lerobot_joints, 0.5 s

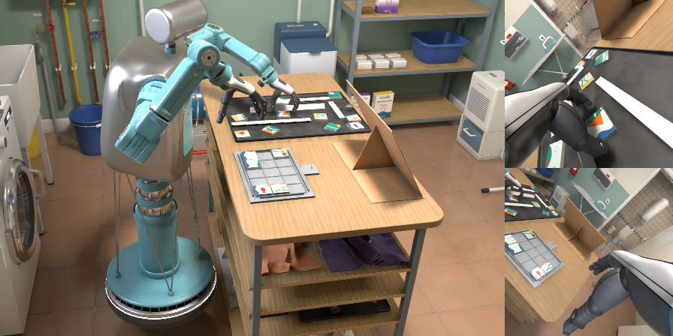R joints -2 91 65 113 110 -99 9, 361 -400 362, 0 0 -100, 92 38 0, 96, tips 15 -12 123, 21 106 124, 4 106 125. L joints 74 78 -78 121 45 -59 62, 493 359 37, 0 0 -100, -99 -11 0, 74, tips 15 -3 125, 24 -92 126, 7 -91 125. Torso joints 241. Base. Camera 456 -1814 1050, -4 86 -52, 100 5 2
{"right_j1.pos": -2.2, "right_j2.pos": 91.5, "right_j3.pos": 64.8, "right_j4.pos": 112.8, "right_j5.pos": 109.9, "right_j6.pos": -99.5, "right_j7.pos": 9.2, "right_grip.pos": 100, "right_thumb_x.pos": 15.0, "right_thumb_y.pos": -12.0, "right_thumb_z.pos": 123.1, "right_index_x.pos": 21.2, "right_index_y.pos": 105.6, "right_index_z.pos": 124.2, "right_middle_x.pos": 4.1, "right_middle_y.pos": 106.3, "right_middle_z.pos": 125.3, "left_j1.pos": 74.0, "left_j2.pos": 78.0, "left_j3.pos": -78.2, "left_j4.pos": 121.2, "left_j5.pos": 45.0, "left_j6.pos": -59.2, "left_j7.pos": 61.6, "left_grip.pos": 77, "left_thumb_x.pos": 14.6, "left_thumb_y.pos": -2.6, "left_thumb_z.pos": 124.5, "left_index_x.pos": 23.9, "left_index_y.pos": -91.6, "left_index_z.pos": 125.7, "left_middle_x.pos": 6.7, "left_middle_y.pos": -91.1, "left_middle_z.pos": 125.1, "t1.pos": 240.7, "forward.pos": 0.0, "left.pos": 0.0, "turn_left.pos": 0.0}

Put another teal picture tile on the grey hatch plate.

{"right_j1.pos": -2.3, "right_j2.pos": 91.6, "right_j3.pos": 64.8, "right_j4.pos": 112.8, "right_j5.pos": 109.9, "right_j6.pos": -99.4, "right_j7.pos": 9.3, "right_grip.pos": 100, "right_thumb_x.pos": 15.0, "right_thumb_y.pos": -12.0, "right_thumb_z.pos": 123.1, "right_index_x.pos": 21.2, "right_index_y.pos": 105.6, "right_index_z.pos": 124.3, "right_middle_x.pos": 4.0, "right_middle_y.pos": 106.3, "right_middle_z.pos": 125.3, "left_j1.pos": 71.4, "left_j2.pos": 77.2, "left_j3.pos": -79.2, "left_j4.pos": 119.9, "left_j5.pos": 41.5, "left_j6.pos": -57.3, "left_j7.pos": 63.9, "left_grip.pos": 51, "left_thumb_x.pos": 15.1, "left_thumb_y.pos": -12.4, "left_thumb_z.pos": 124.6, "left_index_x.pos": 23.8, "left_index_y.pos": -77.4, "left_index_z.pos": 125.7, "left_middle_x.pos": 6.6, "left_middle_y.pos": -78.0, "left_middle_z.pos": 125.2, "t1.pos": 240.7, "forward.pos": 0.0, "left.pos": 0.0, "turn_left.pos": 0.0}
